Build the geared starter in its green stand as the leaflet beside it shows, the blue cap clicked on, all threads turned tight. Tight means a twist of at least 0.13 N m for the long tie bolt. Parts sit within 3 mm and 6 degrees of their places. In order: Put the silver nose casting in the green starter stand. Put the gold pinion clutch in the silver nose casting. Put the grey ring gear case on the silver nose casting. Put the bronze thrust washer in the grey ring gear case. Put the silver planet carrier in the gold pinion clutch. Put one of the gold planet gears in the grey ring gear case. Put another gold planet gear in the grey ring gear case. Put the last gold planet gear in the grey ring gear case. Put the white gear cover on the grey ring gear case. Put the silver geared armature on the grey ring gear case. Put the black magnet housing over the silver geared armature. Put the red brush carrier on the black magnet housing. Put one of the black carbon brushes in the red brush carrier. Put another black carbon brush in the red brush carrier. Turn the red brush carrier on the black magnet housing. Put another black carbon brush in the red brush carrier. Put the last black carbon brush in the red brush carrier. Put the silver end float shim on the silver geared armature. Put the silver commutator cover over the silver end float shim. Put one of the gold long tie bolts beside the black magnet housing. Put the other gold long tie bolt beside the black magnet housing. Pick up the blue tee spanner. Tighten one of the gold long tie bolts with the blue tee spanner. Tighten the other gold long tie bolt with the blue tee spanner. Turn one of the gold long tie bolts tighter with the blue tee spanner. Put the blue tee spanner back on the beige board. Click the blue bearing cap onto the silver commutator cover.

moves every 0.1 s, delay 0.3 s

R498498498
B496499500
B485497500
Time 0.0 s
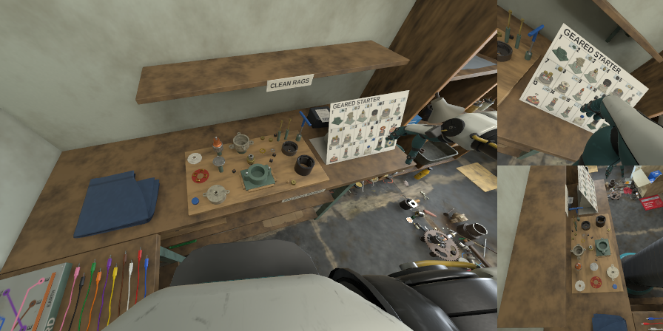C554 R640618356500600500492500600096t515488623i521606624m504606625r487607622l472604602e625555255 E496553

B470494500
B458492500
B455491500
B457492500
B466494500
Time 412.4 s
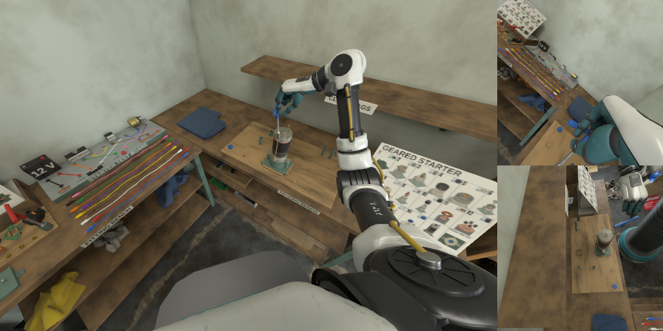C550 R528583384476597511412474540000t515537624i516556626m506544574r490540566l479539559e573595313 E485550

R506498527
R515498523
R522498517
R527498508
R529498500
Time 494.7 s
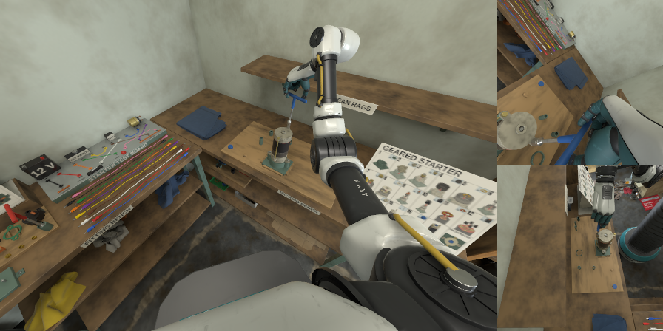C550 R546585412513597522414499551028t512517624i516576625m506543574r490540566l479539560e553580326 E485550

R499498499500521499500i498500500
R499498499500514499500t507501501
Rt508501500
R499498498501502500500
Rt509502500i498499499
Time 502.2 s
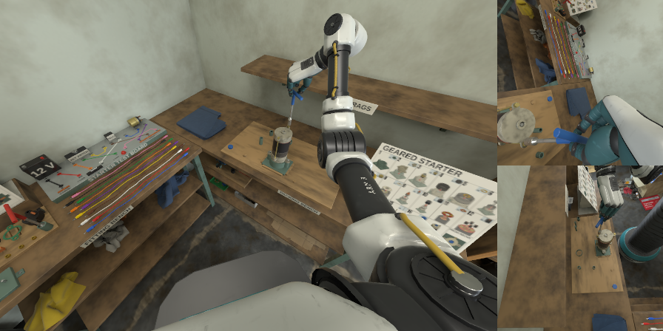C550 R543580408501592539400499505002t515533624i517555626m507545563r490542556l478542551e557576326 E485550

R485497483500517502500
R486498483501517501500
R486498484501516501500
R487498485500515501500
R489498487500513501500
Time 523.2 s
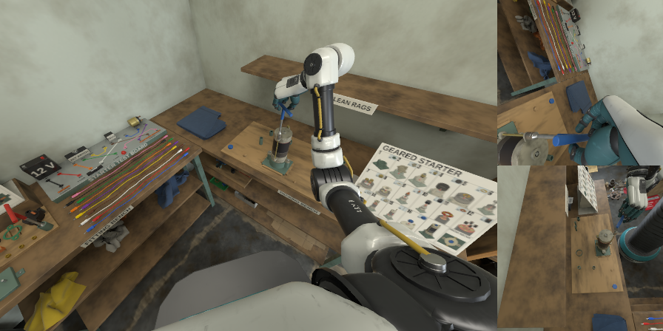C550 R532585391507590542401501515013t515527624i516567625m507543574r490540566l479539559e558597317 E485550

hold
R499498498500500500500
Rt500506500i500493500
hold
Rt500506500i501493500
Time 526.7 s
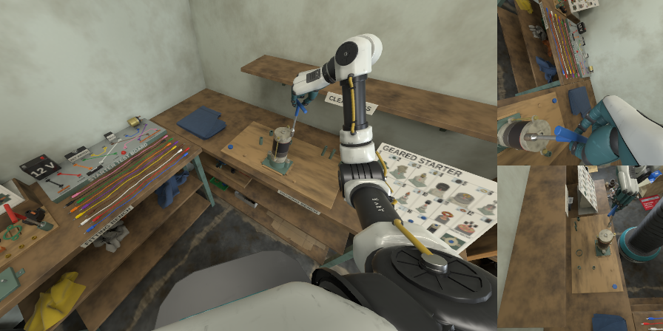C550 R546581390505590544401500512001t516534624i516556626m507545563r490543556l478542551e573592315 E485550

R542517500501515499500
R543520501502516499500
R544523502502517499500
R544525503502517499500
R544526504501517499500
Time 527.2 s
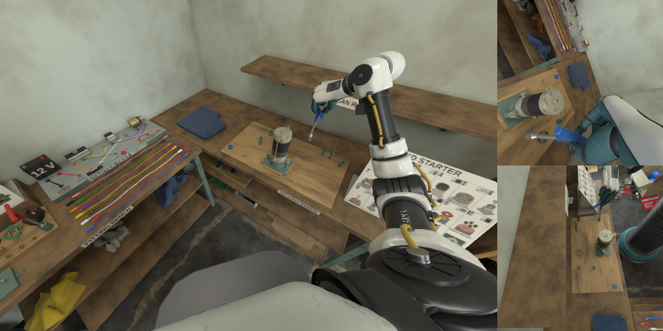C550 R567589391517589542407501536001t516535624i516556626m507545563r490543556l478542551e591591303 E485550

R542527505501517499500
R541528505501517499500
R539528505502517499500
R538527506502516499500
R535525506501515499500
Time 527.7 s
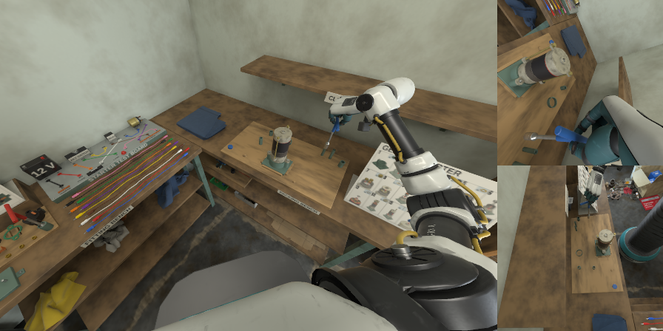C550 R590603393530588536421501562001t515535624i516556626m507545563r490543556l478542551e605587289 E485550

R533524506501515499500
R530522505501513499500
R528520505501512499500
R524516505501511499500
R521514504501510499500
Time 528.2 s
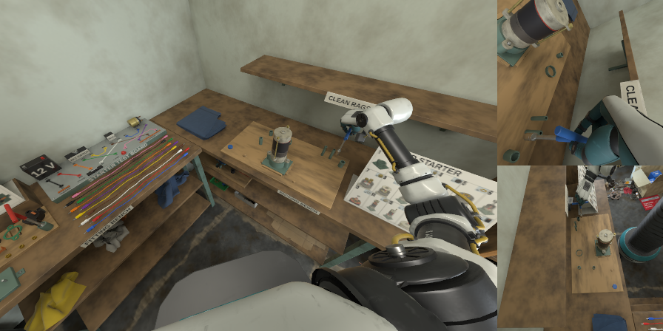C550 R610617396540587529441500581001t516535624i516556626m507545563r490543556l478542551e605590286 E485550

R518511503501508499500
R514508502501506499500
R510504502501504499500
R506502501500503499500
R503499500
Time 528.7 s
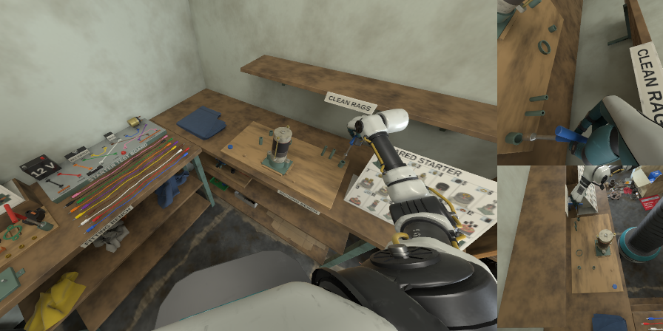C550 R622626399545587522455500590001t515535624i516556626m507545563r490543556l478542551e600595289 E485550

hold
hold
hold
hold
hold
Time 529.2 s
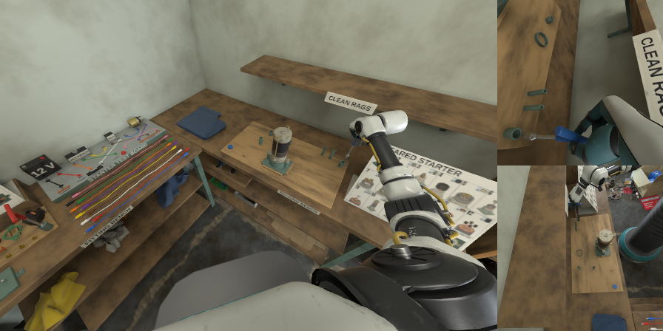C550 R625628400546586521459500591001t516535624i516556626m507545563r490543556l478542551e598596291 E485550

Rt500509497
hold
R498496498
hold
R499497499
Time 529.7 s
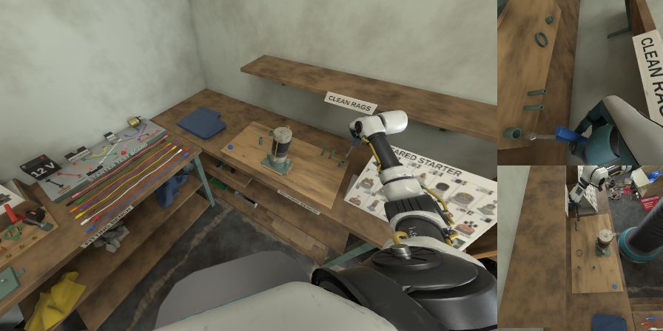C550 R624628400546586521459500591001t515535624i516556626m507545563r490543556l478542551e598596291 E485550

hold
hold
R498498498500500501500
R498499497
R499499497500500501500
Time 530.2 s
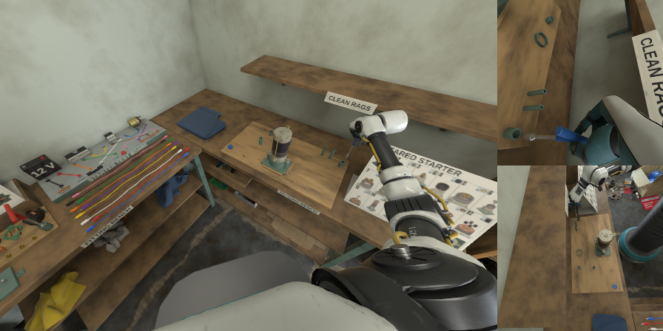C550 R624628400546586521459500591001t515535624i516556626m507545563r490543556l478542551e598596291 E485550

R499500497500500501500
R499501496500500502500
R498502496500500502500
R498501496501500502500
R498501496500500502500
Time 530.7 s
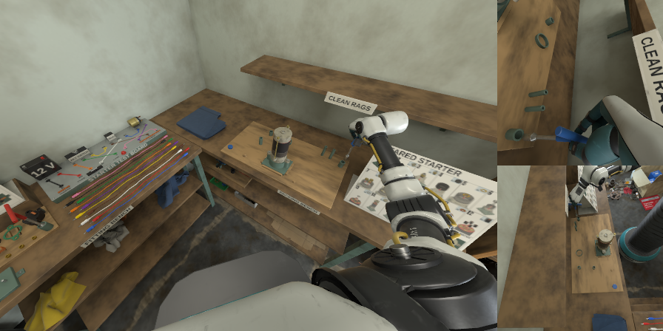C550 R624629399544587521459499591001t515535624i516556626m507545563r490543556l478542551e599596290 E485550

hold
R499499498500500501500
hold
hold
hold
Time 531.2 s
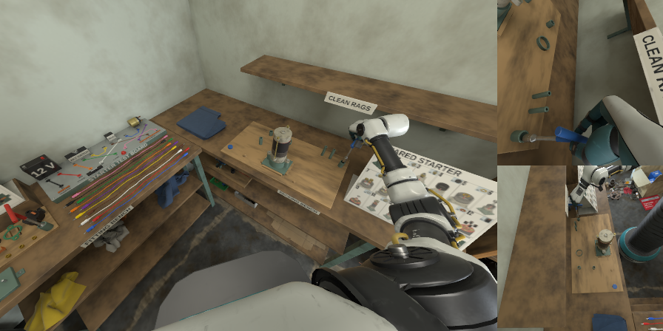C550 R624630398541589521459498591001t515535624i516556626m507545563r490543556l478542551e600596289 E485550

hold
hold
hold
hold
R498498498
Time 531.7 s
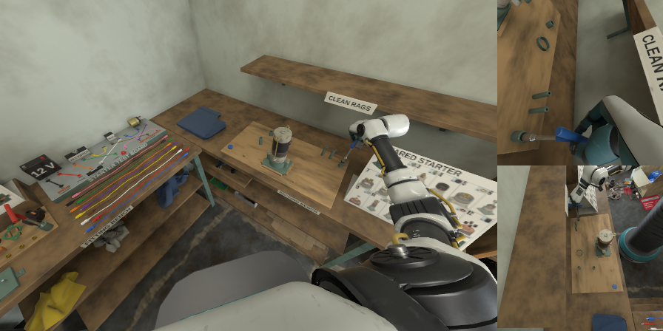C550 R624631398541589521459498591001t515535624i516556626m507545563r490543556l478542551e600595289 E485550

hold
R498498498
R498498498
hold
R498498498
R498498498
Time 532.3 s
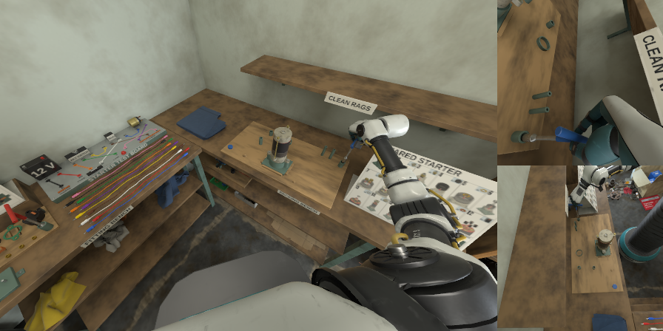C550 R624631398541589521459498591001t515535624i516556626m507545563r490543556l478542551e600596288 E485550

hold
R499499498
R499500499
hold
R498499499
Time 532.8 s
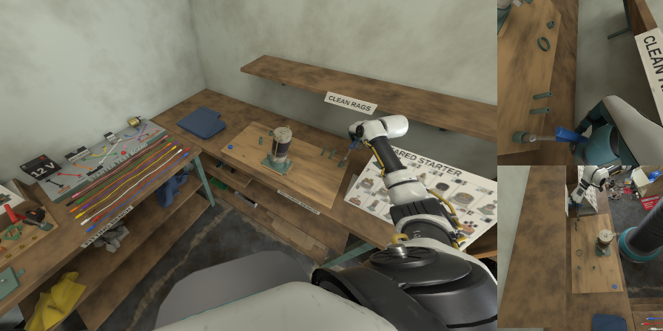C550 R623631397541589521459498591001t515535624i516556626m507545563r490543556l478542551e600596288 E485550

hold
R499499498
hold
hold
hold
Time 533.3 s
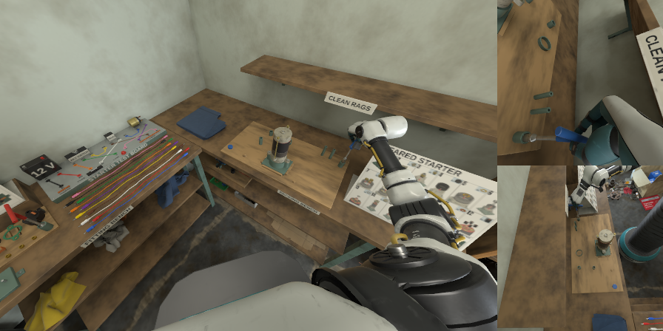C550 R623632398541589521459498591001t515535624i516556626m507545563r490543556l478542551e600596288 E485550

R499503499
R499508499
R499512499
R500511499
R500509499
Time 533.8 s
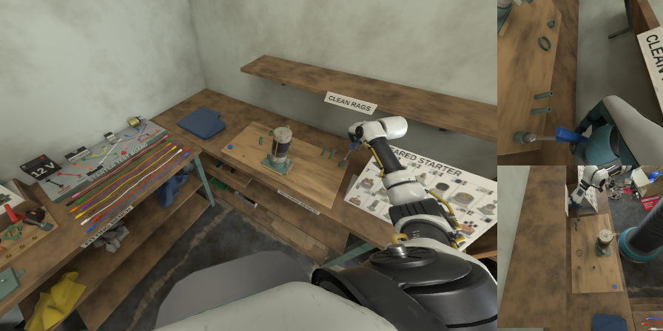C550 R623633398541589521459498591001t515535624i516556626m507545563r490543556l478542551e599597288 E485550

R499506499
R499502499
hold
hold
hold
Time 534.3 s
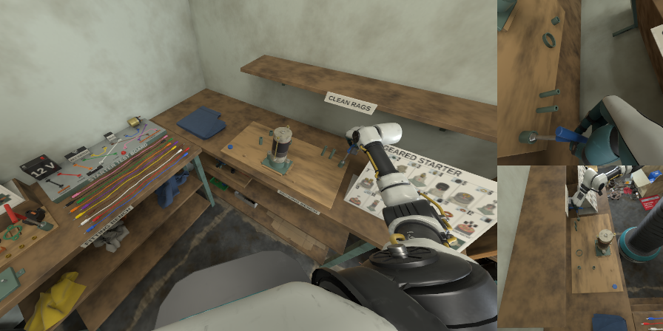C550 R624639398541589521459498591001t515535624i516556626m507545563r490543556l478542551e597599289 E485550

R499498498t500505499i501495499
Rt501500500i500499500
Rt500498500i500502500
Rt500496500i500504500
Rt500490499i499512499m500500502r500499502l500499501
Ri499512500m500497504r500497503l500498504
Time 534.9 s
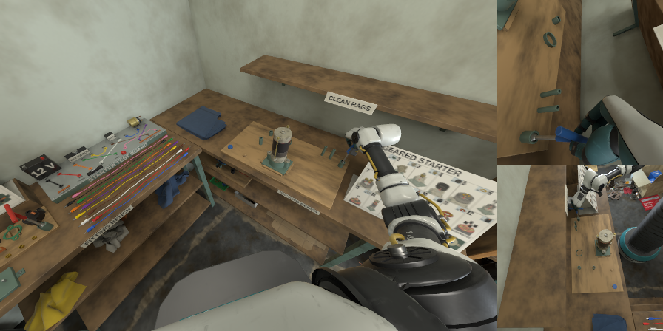C550 R624640398541589521459498591002t515534625i516557626m507545563r490543556l478542551e597599288 E485550

R499498499t500495500i499508500m500500505r500498506l500499503
Rm499500506r500499504l501499505
Rm499500506
Rm500500502r500500502l501499504
R499491499m500500502r500500502l500500502
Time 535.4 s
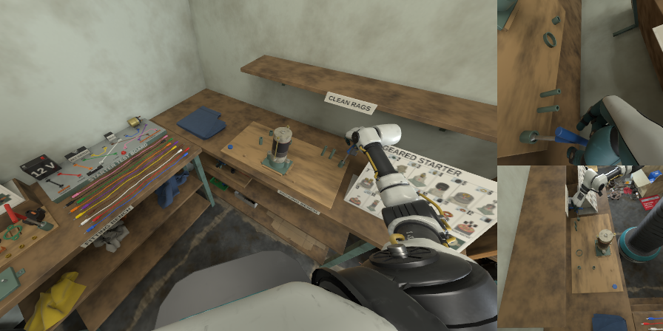C550 R624639398541589521459498591017t515524624i515569626m507543566r490540559l478540554e597599289 E485550

R499479499m500500502r500500502l500500502
R499476498m500500502r500500502
R498485498m500500502r500500502
hold
hold
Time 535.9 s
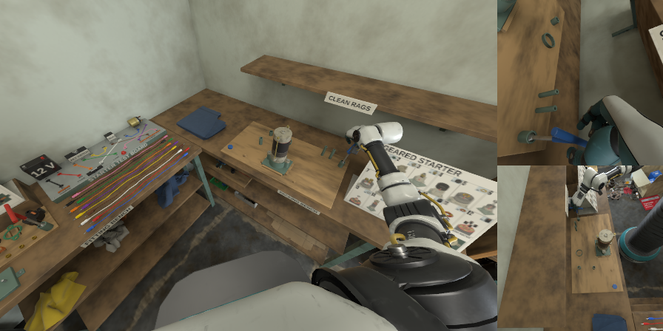C550 R624636398541589521459498591017t515524624i515570626m506543572r490540564l479539559e598598289 E485550

hold
R499498499
R498496498
R491489494
R481482489
R468482484
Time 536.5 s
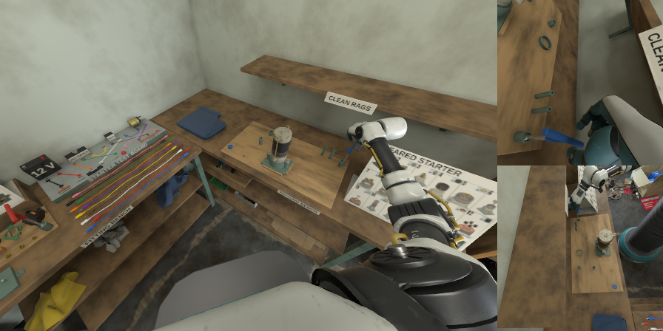C550 R624633398541589521459498591017t515524624i515570626m506543574r490540566l479539560e599597288 E485550

R458485480
R453486479499500503500
R452483480497500506500
R453479482495499509500
R453475484493499512500
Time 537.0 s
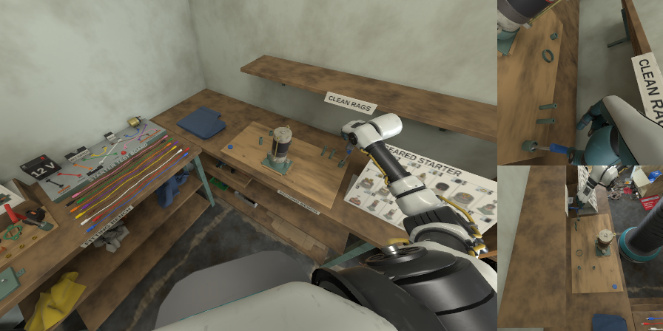C550 R610626391541589521459498591017t515524624i515570626m506543574r490540566l479539560e605595282 E485550

R454472485492499514500
R457473487492499514500
R471482491494499509500
hold
hold
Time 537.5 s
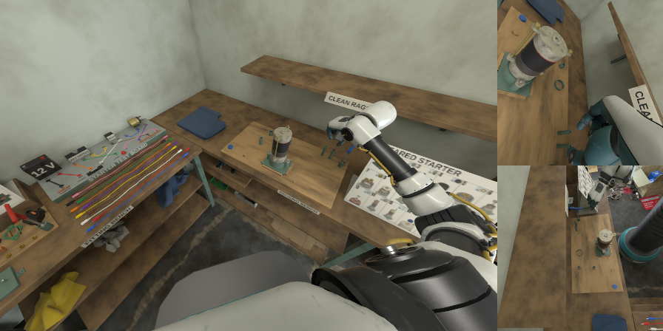C550 R587616382524596512458499591017t515524624i515570626m506543574r490540566l479539560e608590280 E485550

hold
hold
hold
hold
R498498501
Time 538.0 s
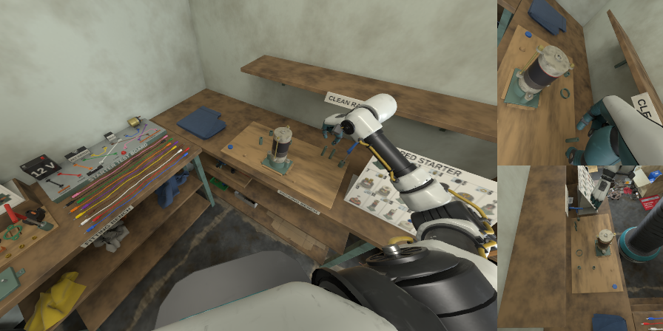C550 R582613381519598509457500590017t515524624i515570626m506543574r490540566l479539560e607590283 E485550

hold
hold
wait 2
B505501500
B514503500
B525505500
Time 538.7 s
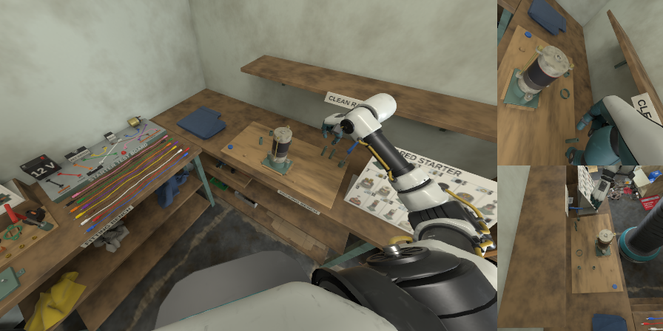C550 R582613381519598509457500590017t515524624i515570626m506543574r490540566l479539560e606591283 E485550

B534507500
B541509500
B545510500
B546510500
B546509500
